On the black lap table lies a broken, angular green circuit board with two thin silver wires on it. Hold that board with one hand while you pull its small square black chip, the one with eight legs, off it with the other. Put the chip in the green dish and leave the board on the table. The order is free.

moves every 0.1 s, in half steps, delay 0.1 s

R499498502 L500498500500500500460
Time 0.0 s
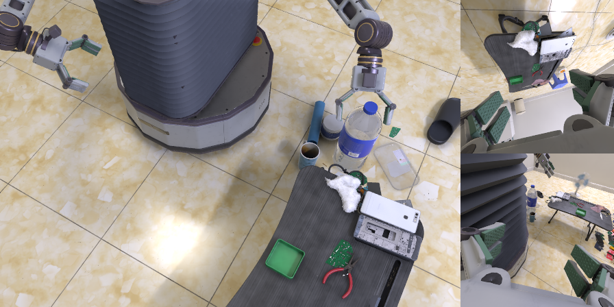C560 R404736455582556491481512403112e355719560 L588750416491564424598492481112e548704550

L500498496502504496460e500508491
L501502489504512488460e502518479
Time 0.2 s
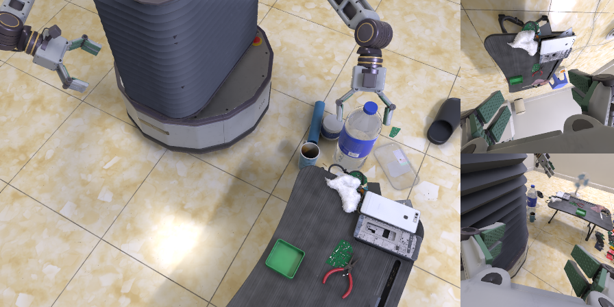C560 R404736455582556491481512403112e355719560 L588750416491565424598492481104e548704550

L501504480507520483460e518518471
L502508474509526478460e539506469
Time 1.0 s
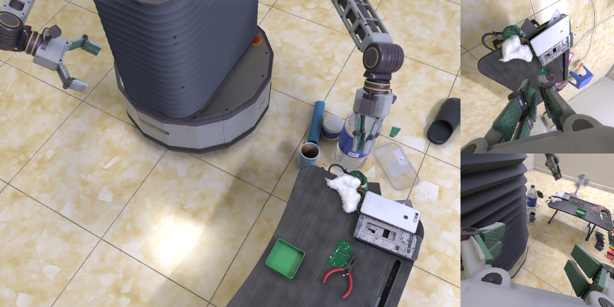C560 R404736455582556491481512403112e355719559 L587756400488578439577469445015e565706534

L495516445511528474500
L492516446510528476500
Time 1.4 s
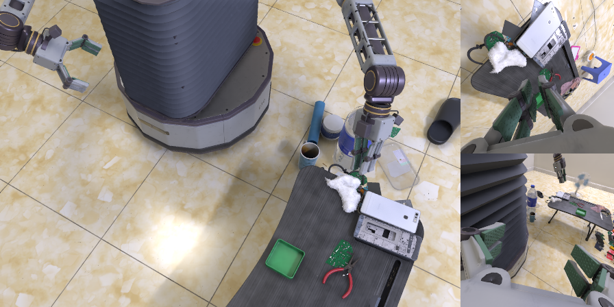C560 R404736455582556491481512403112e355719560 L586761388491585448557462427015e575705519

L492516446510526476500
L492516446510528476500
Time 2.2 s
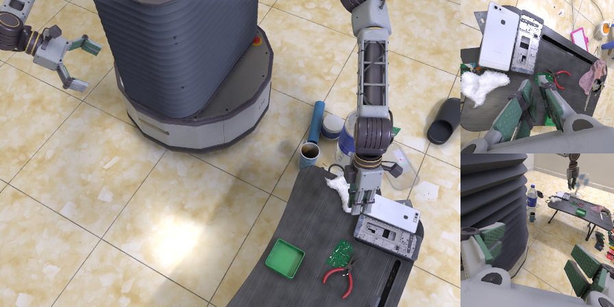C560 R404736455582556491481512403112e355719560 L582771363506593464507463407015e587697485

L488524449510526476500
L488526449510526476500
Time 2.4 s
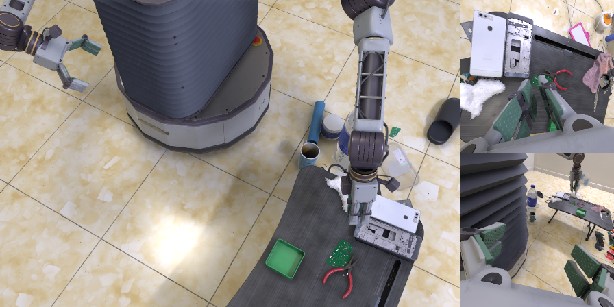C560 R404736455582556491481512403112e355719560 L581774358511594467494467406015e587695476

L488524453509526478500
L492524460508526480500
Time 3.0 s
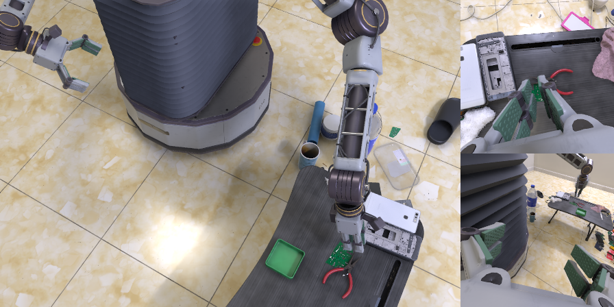C560 R404736455582556491481512403112e355719560 L579784343526593473460485410015e578695454

L492526480509528478500
L495524488508524480500
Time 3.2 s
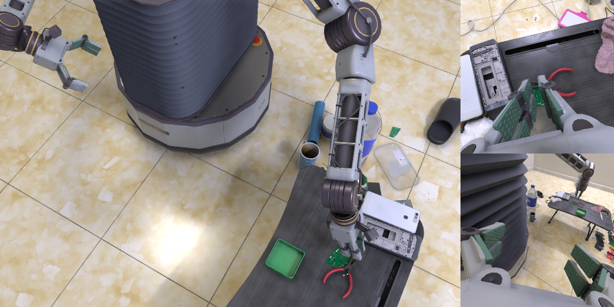C560 R404736455582556491481512403112e355719560 L579788340531591474450492414015e574696449

L497522492506518485500
L500518496502508492500
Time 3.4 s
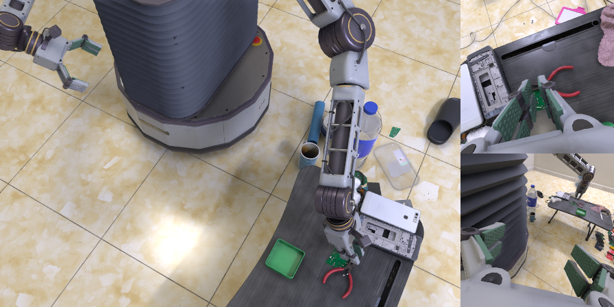C560 R404736455582556491481512403112e355719560 L579790339535590474442499418015e570698446

L501512498499502497500
L502504501
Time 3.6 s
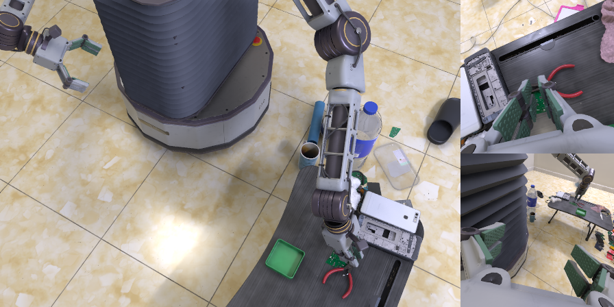C560 R404736455582556491481512403112e355719560 L579793338537589474441501419015e568699445

hold
hold
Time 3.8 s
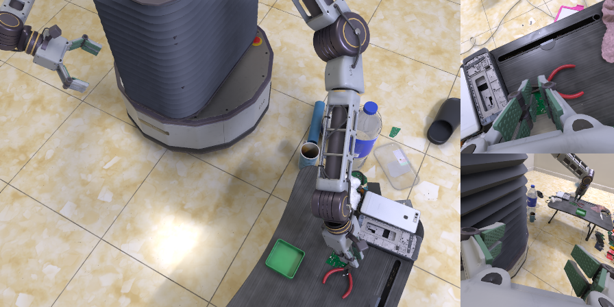C560 R404736455582556491481512403112e355719560 L579794338537589473441500420015e567700445

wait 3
L501492503
hold
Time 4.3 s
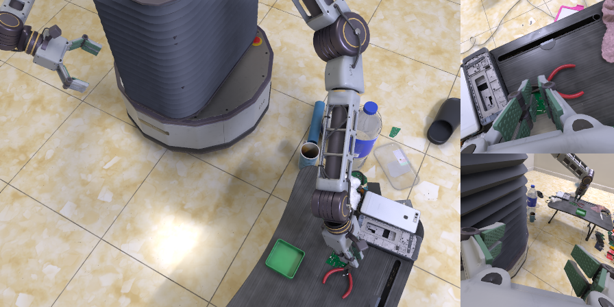C560 R404736455582556491481512403112e355719560 L579794338537589473441500420015e567700445

L501492503
hold
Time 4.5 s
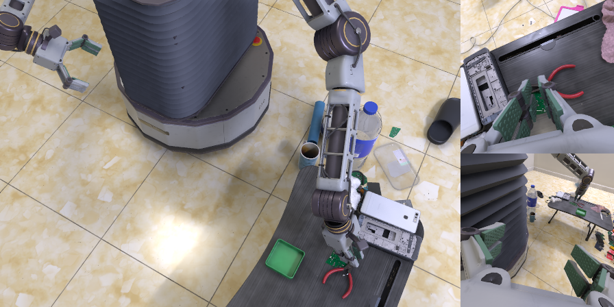C560 R404736455582556491481512403112e355719560 L579793339537589473441500419015e567700445

hold
hold
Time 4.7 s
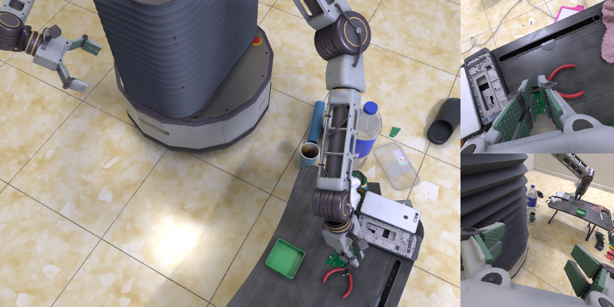C560 R404736455582556491481512403112e355719560 L579793339537589473441500419015e568699445

L502506501
L504518502
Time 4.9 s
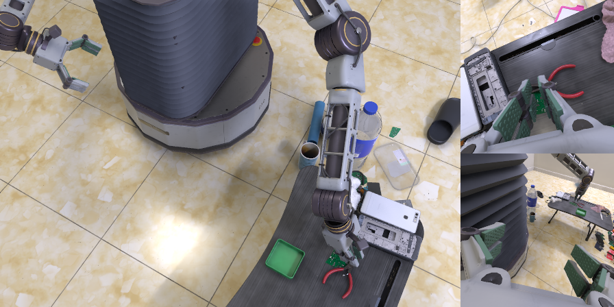C560 R404736455582556491481512403112e355719560 L579793339537589473441500419015e568699445

L504524502
L501522498
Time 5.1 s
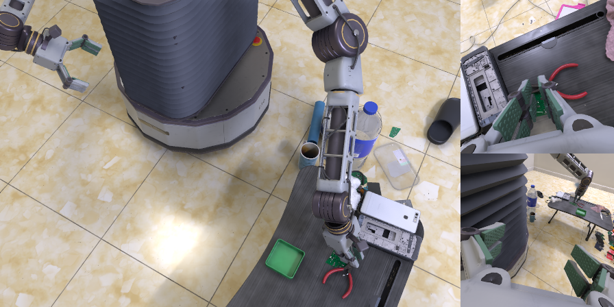C560 R404736455582556491481512403112e355719560 L580796339537589474441500419015e566700445

L502518501
L499514502
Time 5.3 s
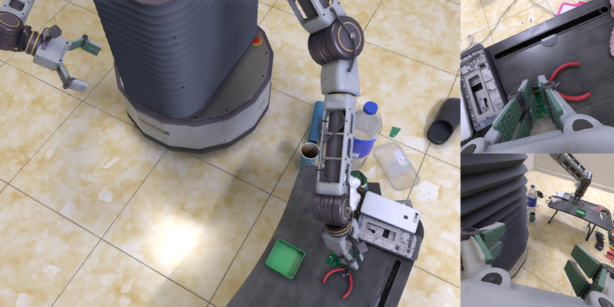C560 R404736455582556491481512403112e355719560 L580799339537589474441500419015e564702444

L499508502
L499504502
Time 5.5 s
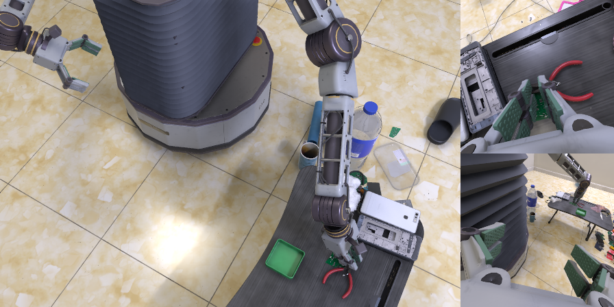C560 R404736455582556491481512403112e355719560 L580801339537589473441500419015e563703444

hold
hold
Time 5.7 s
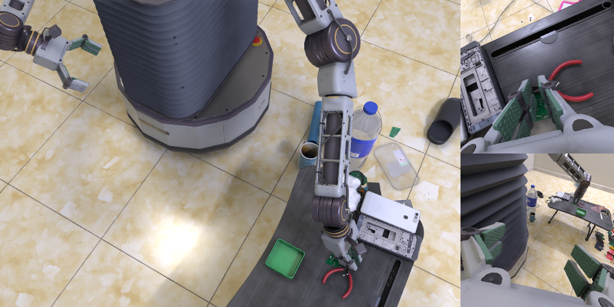C560 R404736455582556491481512403112e355719560 L580801339537589473441500419015e562703443

L502502501500500500493
L502502501500500500493
L501502503498500499494
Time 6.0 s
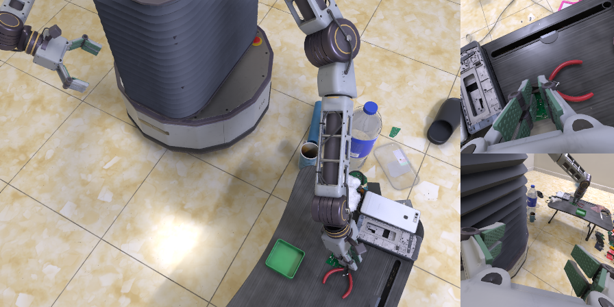C560 R404736455582556491481512403112e355719560 L580801338536589473441500420012e562703443

L501500503498500499494
L499500502500500500500
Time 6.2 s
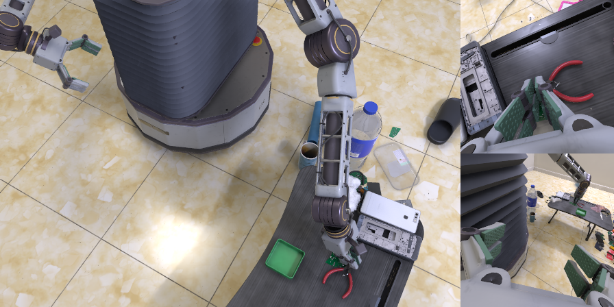C560 R404736455582556491481512403112e355719560 L580801339537589473441500419004e562703443

hold
hold
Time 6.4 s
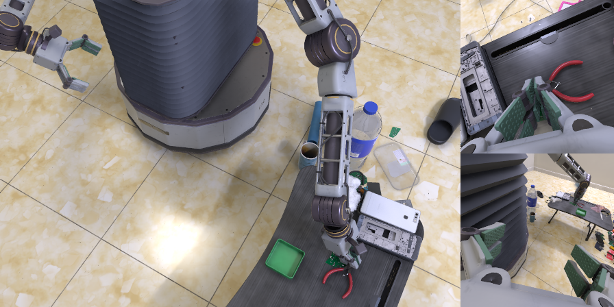C560 R404736455582556491481512403112e355719560 L580801338536589473441500420003e562703443

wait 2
R505500496498500499460 L497496505
R510500489499502497460 L494494508
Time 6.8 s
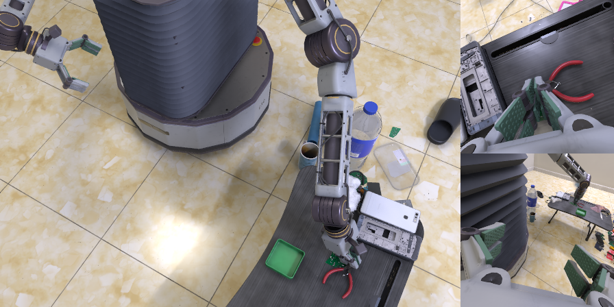C560 R404736455582556491481512403112e355719560 L580801338536589473441500419003e562703443

R515502485497504496460 L491492509
R518504482496504495469 L488488510
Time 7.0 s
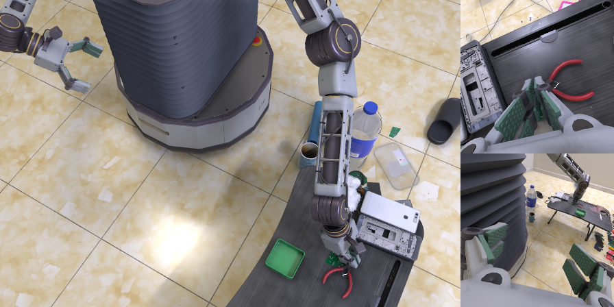C560 R405737454583555491481512403101e355719559 L579801339537589473441500419003e563703444

R521504477497504494500 L486470509500502500500
R526504473495506493500 L483452511500506500500
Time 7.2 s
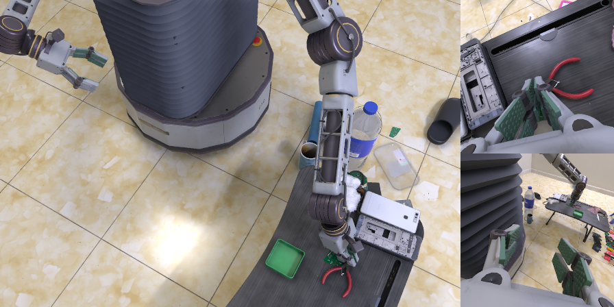C560 R407737452584554489480511403070e357720558 L578800340537589473441500420003e564703445

R529506470493506492500 L471436516500512500500e552464521
R531508467493508492500 L456428524500516500500
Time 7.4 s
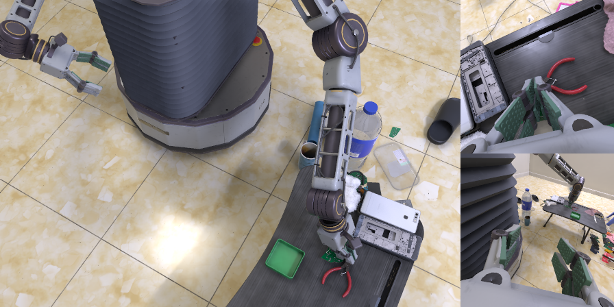C560 R410738448585551486478510403070e359722556 L576796341536589472439500421003e568701447

R532508465494510490500 L441428530502520501500
R533508463493510487500 L430436531502524501500
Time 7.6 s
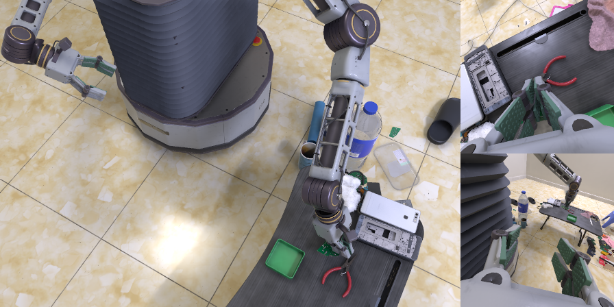C560 R413739445586548483476509403070e362723555 L571788343535589470434500425003e575696450

R533508463490510488500 L422444533500528500500
R533508463490510488500 L416452535500530500500
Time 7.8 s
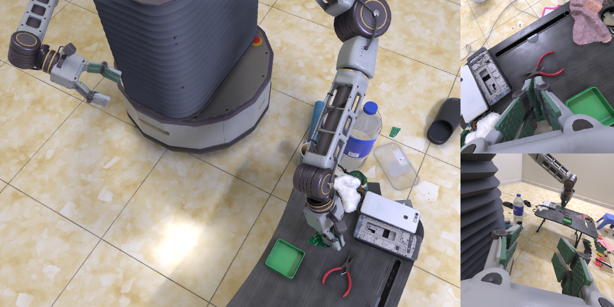C560 R417740440588543479473508404070e366725553 L564782347532589467428500431003e580691452

R534508466490510488500 L413456536500534500500
R534508466491510486500 L412458535502538501500e519462499
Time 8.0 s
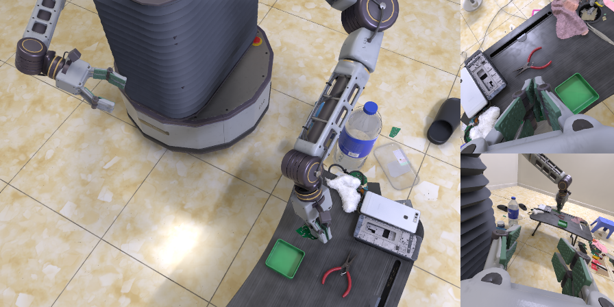C560 R421741436589539474470505405070e369727552 L555777350528589463420500439003e583687454

R532506465493510487500 L410460534501538503500e516462495
R533506463492510489500 L409460536499538502500
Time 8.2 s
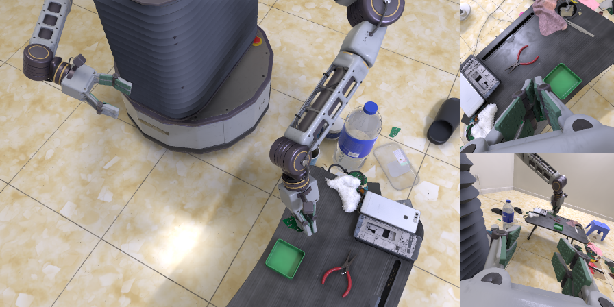C560 R424743432590533470467504406070e373728550 L545773354523589460413500451003e585683454

R533508463492510489500 L410462539500540500500
R532508465490510488500 L409460536500540500500
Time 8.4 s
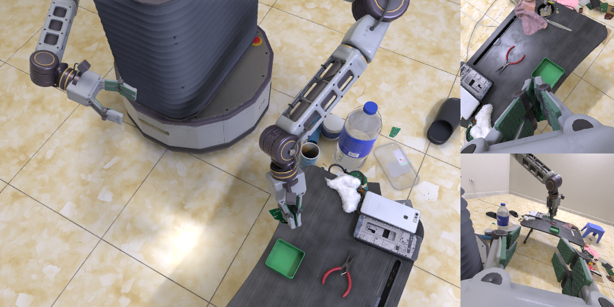C560 R428744428590528466464503407070e377729548 L535769358517589457407500464003e587679453

R532506465490510488500 L409462536500540500500
R533506463493510487500 L409462536502540501500
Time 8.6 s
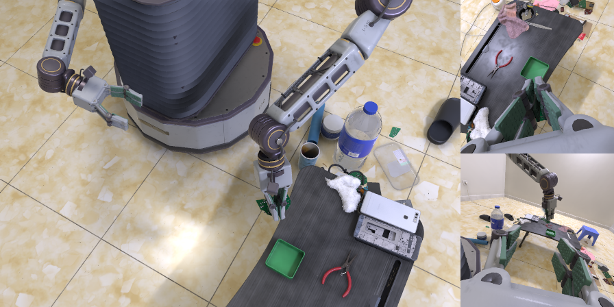C560 R432745424590523462461502408070e382730546 L525765362510589455402500478003e587677452

R533506463493510487500 L411460537501538503500
R532508465492510489500 L410460539499538502500
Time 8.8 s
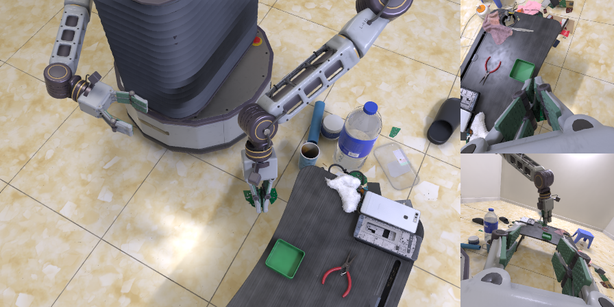C560 R435746420589517459458502409070e386731544 L515761366504589455400501493003e587676451

R531508467492510489500 L409462540500540500500
R530506468492510489500e525500477 L410462539500538500500
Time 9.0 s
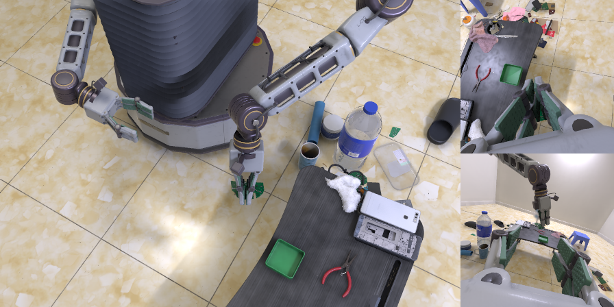C560 R439747415589512455455501411070e391732542 L506758370497589454400500507003e587676450

R529506470493508492500e508496477 L410462539499536502500
R526504473495506493500e499494477 L410462539499534502500
